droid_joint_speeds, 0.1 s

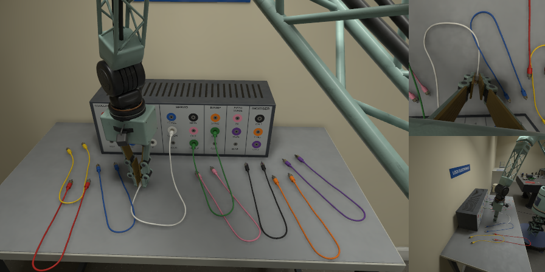R joints -37 52 105 -6 21 54, 657 464 24, 5 -1 -100, 18 98 0, 12. Torso joints 236. Base. Camera -8 254 619, 84 2 -55, 3 -100 0

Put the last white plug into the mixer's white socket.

[0.02, -0.10, -0.01, 0.03, 0.10, -0.05, 1.00, 0.000, 0.000, 0.000, 0.00]
